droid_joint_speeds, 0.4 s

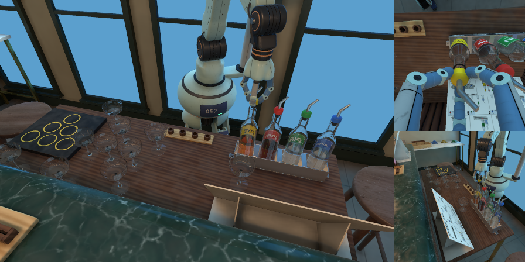R joints -4 6 102 -1 64 -25, 431 26 285, 1 0 -100, 88 48 1, 22, tips 0 -19 146, 17 10 146, -16 10 146. Torso joints 273. Base. Camera 1044 -299 714, -75 16 -64, 21 98 -1

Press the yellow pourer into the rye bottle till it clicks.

[0.00, 0.05, 0.08, 0.00, -0.13, 0.00, 0.95, 0.000, 0.000, 0.000, 0.000, 0.000, 0.000, 0.000, 0.000, 0.000, 0.000, 0.000, 0.000, 0.000]
